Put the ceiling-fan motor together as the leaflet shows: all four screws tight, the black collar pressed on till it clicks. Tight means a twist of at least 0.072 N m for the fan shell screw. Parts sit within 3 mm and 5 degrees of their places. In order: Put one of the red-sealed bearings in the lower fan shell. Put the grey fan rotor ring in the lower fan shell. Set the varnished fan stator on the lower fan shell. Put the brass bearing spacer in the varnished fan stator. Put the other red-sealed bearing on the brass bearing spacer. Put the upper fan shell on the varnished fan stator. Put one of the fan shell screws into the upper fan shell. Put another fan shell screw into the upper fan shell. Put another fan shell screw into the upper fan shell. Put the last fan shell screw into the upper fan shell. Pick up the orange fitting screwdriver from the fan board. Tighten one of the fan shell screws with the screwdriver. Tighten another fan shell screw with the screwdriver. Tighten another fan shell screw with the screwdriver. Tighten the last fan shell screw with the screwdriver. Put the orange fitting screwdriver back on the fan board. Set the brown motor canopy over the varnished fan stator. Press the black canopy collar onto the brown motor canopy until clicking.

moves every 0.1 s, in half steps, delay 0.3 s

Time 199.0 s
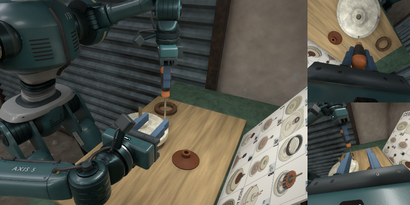C530 R501575360550500586586500450044e399576324 L508576407499600501527499596029e509520482

L504506502499530498500
hold
hold
L503498501
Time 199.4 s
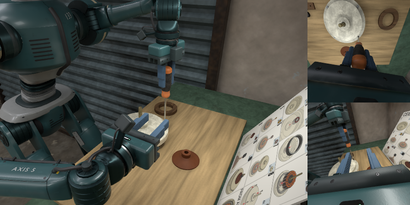C530 R501575360550500586586500450044e399576324 L508576407500600501572500569029e509522483

L503494501501492497500
L502492499501452497500
L502494499501408497500
L500498500500384500500e495482499
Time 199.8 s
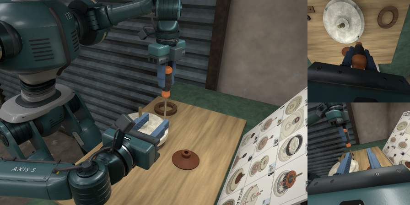C530 R501575359550500586586500450044e399576324 L508576407500600500569500572029e509522483

L500500500498380501500
L500498500498380501500
L498498501498380501500e494480501
L500500500500380500500
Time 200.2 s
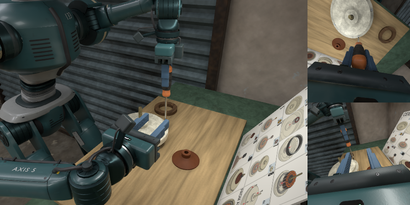C530 R501575359550500586586500450044e399576324 L509575407500600501505499600029e508519482

L498500501500380500500
L499500498498382501500
L500500500497380499500e492480502
L500500500499380498500
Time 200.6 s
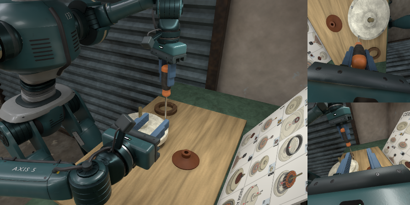C530 R501575359550500586586500450044e399575324 L509575407499600501427499568029e507515482

L497500499500380500500
L499500498500380500500
L500498500498380501500e489474497
L500498500498380501500
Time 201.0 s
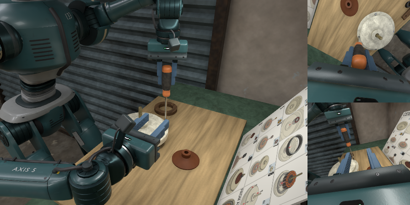C530 R501575359550500586586500450044e399576324 L508575407499600500402499478029e506512482

L500498500500380500500
L500500500500380500500
L500500500500378500500e483470494
L500500500500380500500
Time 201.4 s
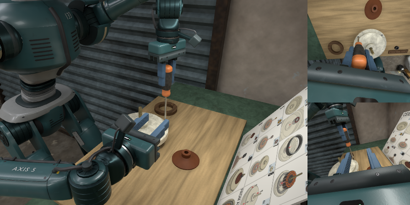C530 R501575359550500586586500450044e399575324 L509575407500600499453499412029e504507482

L500500500500380500500
L500500500500380500500
L498500501500386500500e478470487
L500498500500428500500
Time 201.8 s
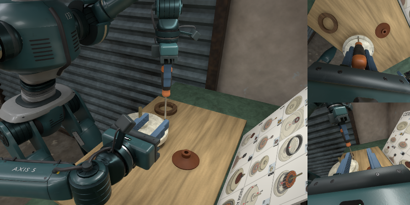C530 R501575359550500586586500450044e399576324 L509575407501600499537499407029e500501480

hold
L500500500500496500500
hold
hold
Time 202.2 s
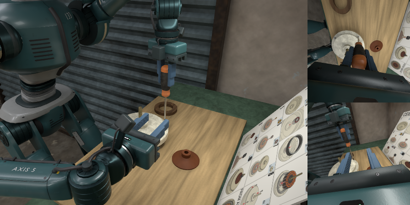C530 R501575359550500586586500450044e399576324 L509575407501600499572499431029e497497479

L500506500
L500512500500508500500
L500512500500548500500
L500508500500592500500
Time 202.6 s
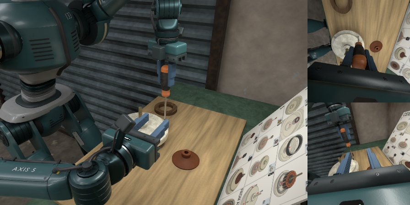C530 R501575359550500586586500450044e399576324 L509576407501600499572499431029e497497479

L500508500500616500500
L501508502500622500500
L503508501500622500500e517528509
L503508501500622500500e516526507
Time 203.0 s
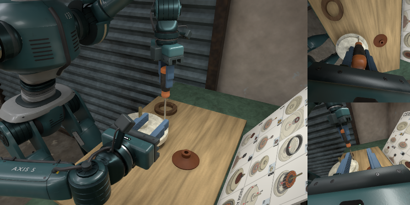C530 R501575360550500586586500450044e399575324 L508576407501600499527499404029e500501480

L503508501500622500500e515528505
L503508501500620500500e515528505
L503508501500622500500e514528503
L503508501500622500500e512526504
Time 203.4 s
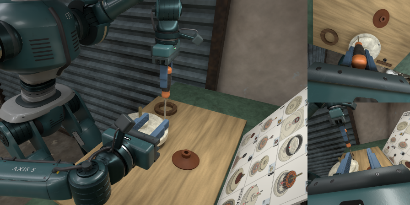C530 R501575360550500586586500450044e399575324 L508576407499600499435499424029e503507482

L503508501500622500500e511526503
L503508501499620498500e511524503
L503508501499622498500e510522501
L503508501499622498500
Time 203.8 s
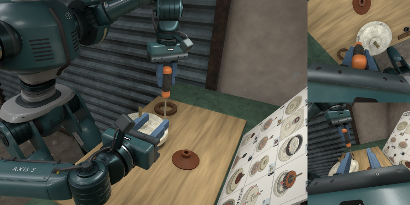C530 R501575360550500586586500450044e399576324 L508576407499600500400499500029e506512482

L504506500502622499500
L504506500502622499500
L503506501499622498500
L503506501499622498500e505514504
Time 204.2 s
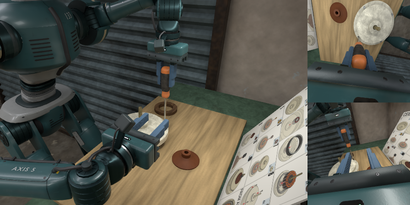C530 R501575359550500586586500450044e399575324 L508576407499600501435498576029e508516482

L503506501501622497500
L503506498502622499500
L504506500502622499500
L503506501500614500500e504512502
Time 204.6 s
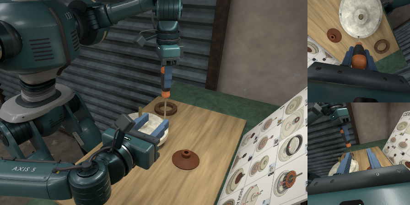C530 R501575360550500586586500450044e399576324 L508576407500600501505499600029e509519482

L503500501499574498500
L503494501499522498500
L503492501499458498500
L502494499499408498500
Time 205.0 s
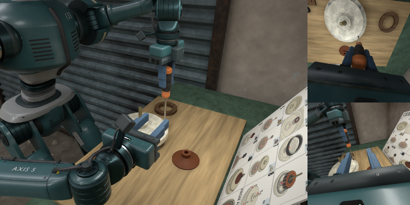C530 R501575360550500586586500450044e399575324 L508576407500600501571500570029e509522482

L500498500500386500500
L500500500500382500500e495482499
L498500501500380500500
L498498501498378501500
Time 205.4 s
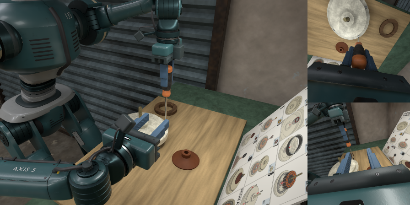C530 R501575359550500586586500450044e399575324 L509575407500600501527499596029e509520482

L500500500498380501500e494482501
L500500500500380500500
L499498498500378500500
L497498499499380498500
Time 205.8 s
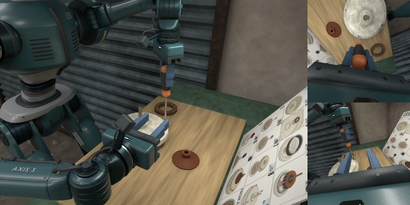C530 R501575359550500586586500450044e399575324 L509575407499600501444499583029e508516483

L500500500499380498500e490476499
L498500501498382501500
L499498498498380501500
L500500500500378500500
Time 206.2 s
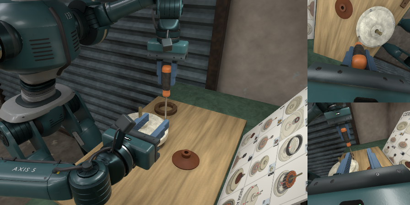C530 R501575360550500586586500450044e399575324 L508575407499600500401499511029e506512482

L500500500500380500500e488474496
L499500498500380500500
L499500498500380500500
L500500500500380500500e483472494
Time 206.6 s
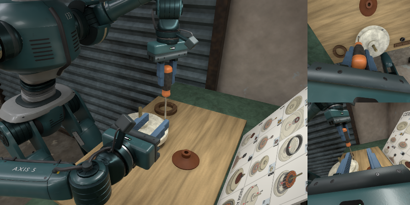C530 R501575359550500586586500450044e399575324 L508575407499600499427499431029e504508482

L500498500500378500500
L500498500500378500500
L500500500500380500500
L500500500500388500500
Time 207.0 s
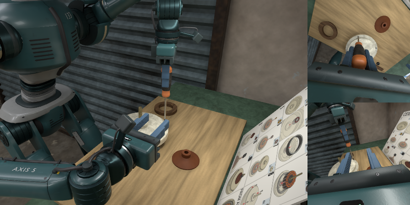C530 R501575360550500586586500450044e399576324 L509575407500600499505499400029e501502481

L498500501500428500500
L500500500500472500500
hold
hold
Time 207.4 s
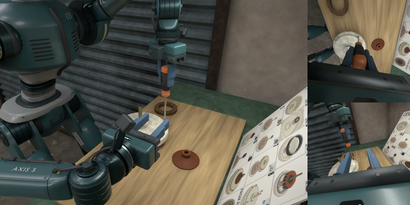C530 R501575359550500586586500450044e399576324 L508575407501600499571499430029e498498479

L500506500
L500512500500508500500e509512504
L500510500500548500500e520526509
L500508500500592500500
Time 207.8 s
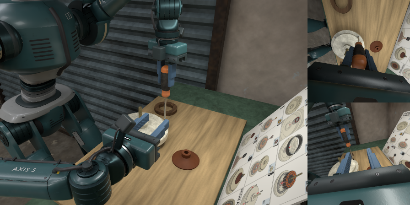C530 R501575359550500586586500450044e399576324 L509576407501600499572499431029e498498479

L501508502500616500500
L501508502500620500500
L503508501500622500500
L503508501500622500500
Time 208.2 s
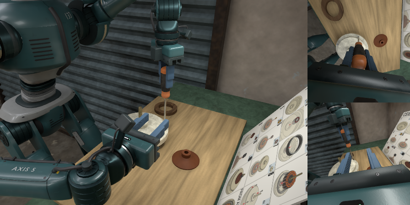C530 R501575359550500586586500450044e399575324 L508576407500600499527499404029e501503480

L503508501500622500500
L503508501500622500500e510522506
L503508501500622500500
L503508501499622498500
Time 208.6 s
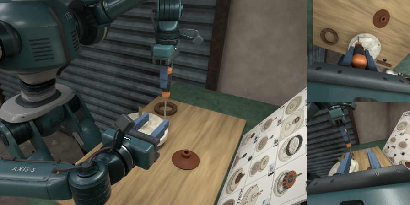C530 R501575360550500586586500450044e399575324 L508576407499600500436499423029e505509482

L503508501499622498500
L503508501500622500500
L503508501502622499500e507518500
L503508501499622498500e504514500
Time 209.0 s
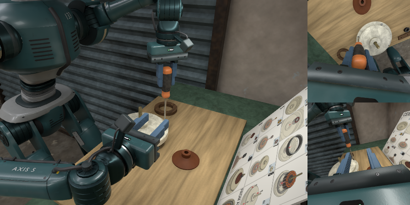C530 R501575360550500586586500450044e399576324 L508576407499600500400499500029e507514482

L503508501499622498500
L503506501502622499500
L504506500502622499500
L503506501500620500500
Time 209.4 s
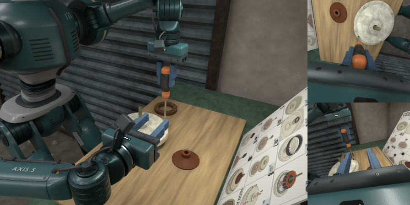C530 R501575360550500586586500450044e399576324 L508576407499600500427499569029e508517482

L503506501499620498500e504510502
L503506501501622497500
L503506501501622497500
L504506500502612499500
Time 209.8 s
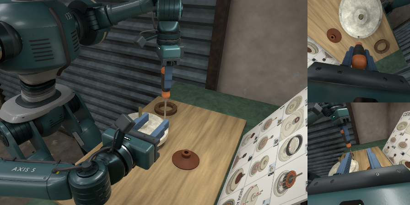C530 R501575360550500586586500450044e399576324 L508576407500600501516499599029e509521482

L504500500502574499500
L503494501501524497500
L503492501499458498500
L503492501499408498500e496482500
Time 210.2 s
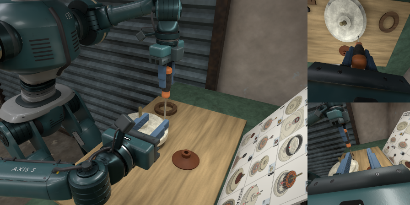C530 R501575359550500586586500450044e399576324 L508576407500600501571500571029e510523482

L500498500499384498500e495480499
L497500499500382500500
L498500501498380501500
L500500500498378501500e494480501
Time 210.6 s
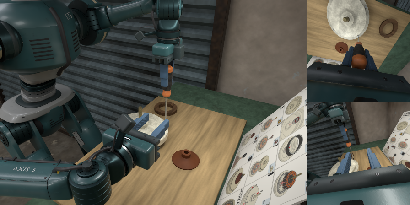C530 R501575359550500586586500450044e399575324 L509575407501600501516499599029e509520482

L500500500498380501500
L500498500500382500500
L498500501500380500500
L497500499500380500500
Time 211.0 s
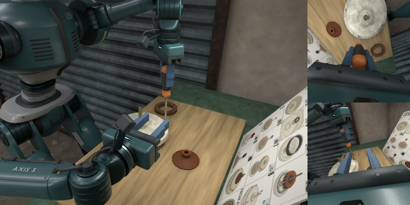C530 R501575359550500586586500450044e399576324 L509576407499600501435499576029e508517482

L497500499500378500500e491478501
L499498498499380498500
L500498500499380498500
L500500500498380501500
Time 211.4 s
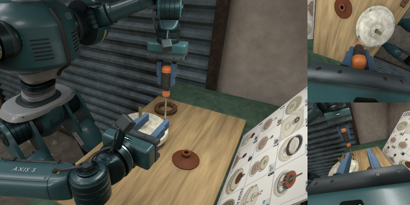C530 R501575359550500586586500450044e399576324 L508576407499600500401499510029e507514482

L500500500498380501500e490476499
L500500500500380500500
L499498498500380500500
L500500500500380500500e485474495
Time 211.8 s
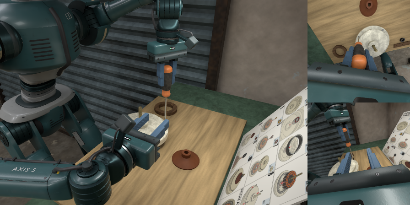C530 R501575359550500586586500450044e399576324 L509576407499600499435499424029e505510482

L500500500500382500500
L500500500500380500500
L500500500500378500500
L500500500500386500500e479470489
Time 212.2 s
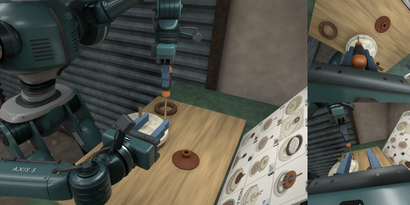C530 R501575359550500586586500450044e399576324 L509576407500600499516499401029e502504481

L500498500500428500500
hold
L500500500500496500500
hold
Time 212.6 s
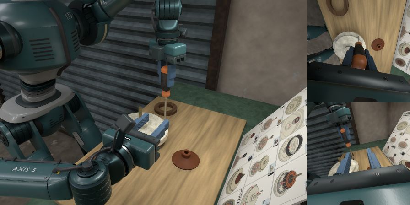C530 R501575359550500586586500450044e399576324 L509576407501600499571499430029e499499479

hold
L500506500
L500512500500508500500
L500512500500548500500
L500508500500592500500
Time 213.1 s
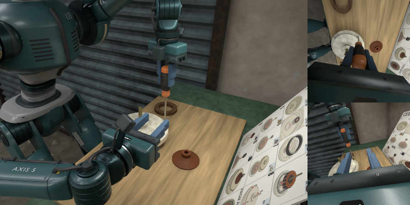C530 R501575359550500586586500450044e399576324 L509576407501600499572499431029e499499479

L500508500500616500500
L500508500500620500500
L501508502500622500500
L503508501500622500500e514526508
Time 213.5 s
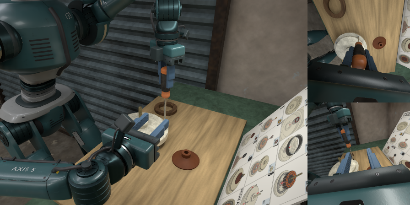C530 R501575359550500586586500450044e399576324 L508576407500600500537499407029e501503480

L503508501500622500500e513524506
L503508501500622500500e512524504
L503508501500622500500e512524504
L503508501500622500500
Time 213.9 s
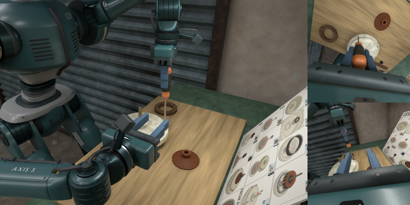C530 R501575360550500586586500450044e399576324 L508576407499600499454499411029e504508482

L503508501500622500500
L503508501500622500500
L503508501500622500500
L503508501499622498500e505516501
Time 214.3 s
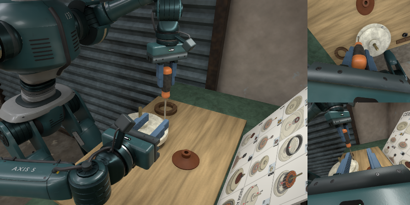C530 R501575360550500586586500450044e399575324 L508577407499600500402499478029e506513482

L503506501499622498500
L503506501499622498500
L503506501502622499500
L504506500502620499500
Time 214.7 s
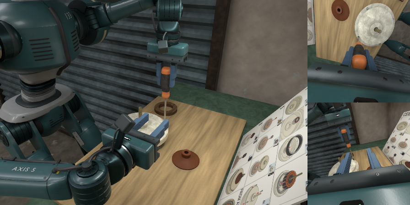C530 R501575360550500586586500450044e399576324 L508577407499600500420499560029e508517482

L503506501502620499500e504514500
L503506501499622498500
L503506501499622498500
L504506500502614499500
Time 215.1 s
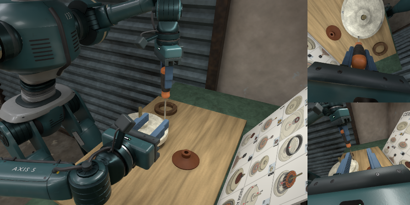C530 R501575359550500586586500450044e399576324 L508577407499600501494499600029e509521482

L504500500502574499500
L503494501501522497500e498492501
L503492501499458498500
L503492501499408498500
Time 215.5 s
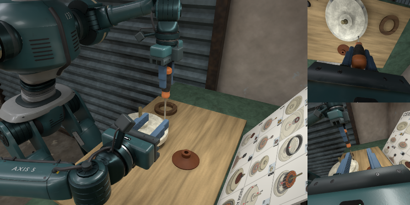C530 R501575359550500586586500450044e399575324 L508577407500600501569500573029e510523482

L500498500499384498500e495484499
L497500499500380500500
L497498499498380501500
L500498500498380501500e495482503
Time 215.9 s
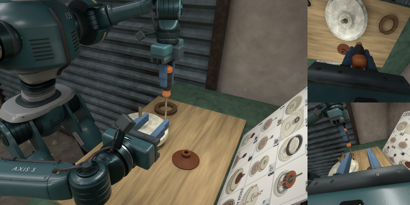C530 R501575360550500586586500450044e399576324 L509576407501600501526499597029e509521482

L500500500498380501500
L500500500500380500500
L498500501500380500500
L500500500500378500500e492478502
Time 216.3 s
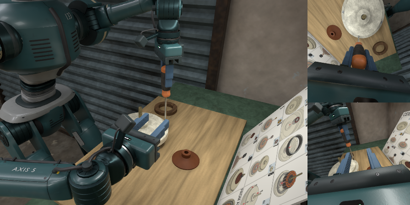C530 R501575359550500586586500450044e399576324 L509576407499600501453499588029e508517482

L498500501500380500500
L499498498499380498500
L499500498499380498500
L500500500498380501500e490476499
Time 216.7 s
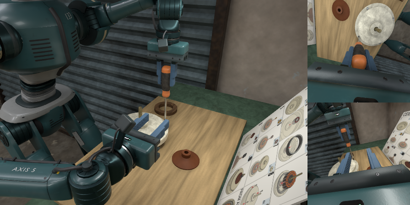C530 R501575359550500586586500450044e399576324 L509576407499600500401499511029e507513482

L500500500498378501500
L499498498500378500500
L499500498500380500500
L500500500500380500500e485472495
